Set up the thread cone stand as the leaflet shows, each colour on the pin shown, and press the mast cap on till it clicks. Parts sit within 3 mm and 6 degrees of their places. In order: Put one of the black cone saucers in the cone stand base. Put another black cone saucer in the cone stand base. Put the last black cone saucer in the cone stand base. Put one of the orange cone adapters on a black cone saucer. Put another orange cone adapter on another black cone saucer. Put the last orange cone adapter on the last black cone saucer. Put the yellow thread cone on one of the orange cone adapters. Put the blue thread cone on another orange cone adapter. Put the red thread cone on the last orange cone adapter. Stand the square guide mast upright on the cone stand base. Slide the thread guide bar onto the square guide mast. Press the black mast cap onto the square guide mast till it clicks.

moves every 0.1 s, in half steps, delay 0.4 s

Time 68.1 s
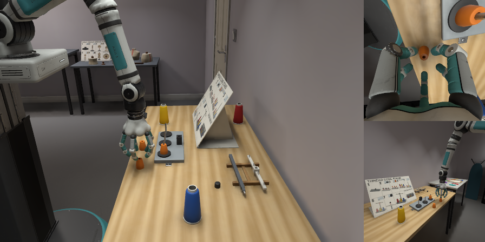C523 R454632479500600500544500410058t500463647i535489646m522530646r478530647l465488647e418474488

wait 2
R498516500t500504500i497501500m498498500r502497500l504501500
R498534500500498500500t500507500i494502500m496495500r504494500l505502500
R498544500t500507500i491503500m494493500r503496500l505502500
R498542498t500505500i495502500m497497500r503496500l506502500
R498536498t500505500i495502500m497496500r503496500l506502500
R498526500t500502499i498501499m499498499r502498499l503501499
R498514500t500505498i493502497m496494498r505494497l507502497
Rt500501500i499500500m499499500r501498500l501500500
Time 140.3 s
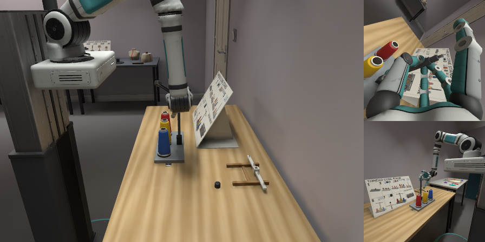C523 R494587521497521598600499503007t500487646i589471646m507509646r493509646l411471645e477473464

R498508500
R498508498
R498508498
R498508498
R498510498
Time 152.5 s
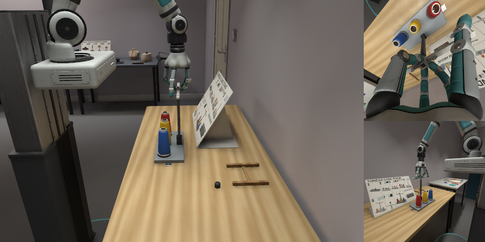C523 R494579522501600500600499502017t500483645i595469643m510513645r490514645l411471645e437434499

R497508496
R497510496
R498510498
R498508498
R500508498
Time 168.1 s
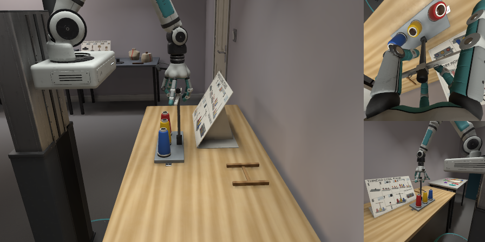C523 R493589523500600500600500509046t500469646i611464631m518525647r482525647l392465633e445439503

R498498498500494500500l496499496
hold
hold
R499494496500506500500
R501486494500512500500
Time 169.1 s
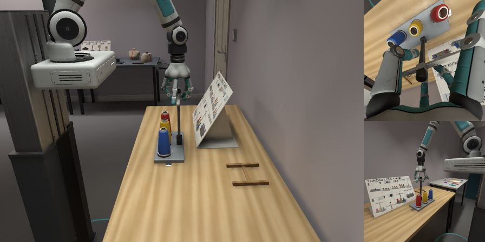C523 R493588523500600500599500516046t500469646i611464631m518525647r482525647l391465633e444439502

R484430524507500486500
R476444542512500477500
R470460553515500473500
R470470555517500474500
R475476548518500478500
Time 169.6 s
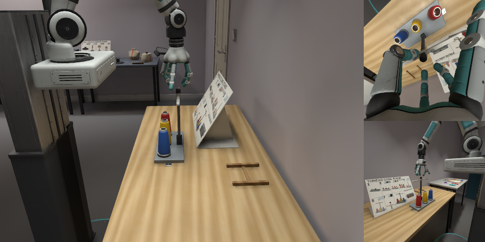C523 R493571523502600502599497511046t500469646i611464631m518525647r482525647l391465633e430431497

R482482534515498485500
R488488521511498492500
R494494509505500497500
R498498500
hold
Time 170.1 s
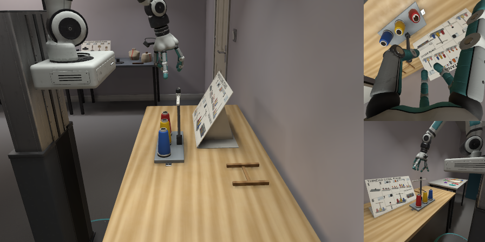C523 R487560537525596514596474509046t500469646i611464631m518525647r482525647l391465633e411427491

hold
hold
hold
hold
hold
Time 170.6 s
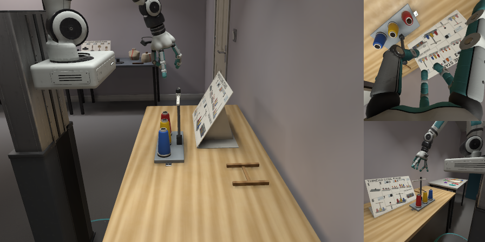C523 R486559540528594519595470508046t500469646i611464631m518525647r482525647l391465633e409426490

hold
hold
hold
hold
hold
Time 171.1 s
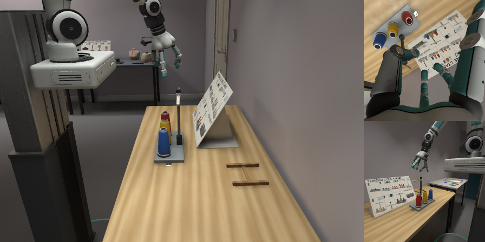C523 R486559540528594519595470508046t500469646i611464631m518525647r482525647l391465633e409426490

hold
hold
hold
hold
hold
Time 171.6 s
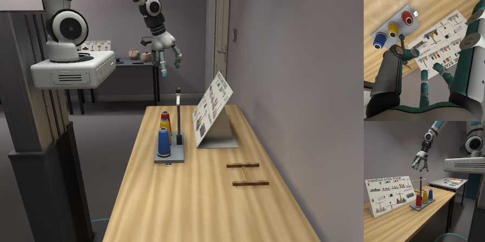C523 R486559540528594519595470508046t500469646i611464631m518525647r482525647l391465633e409426490

done
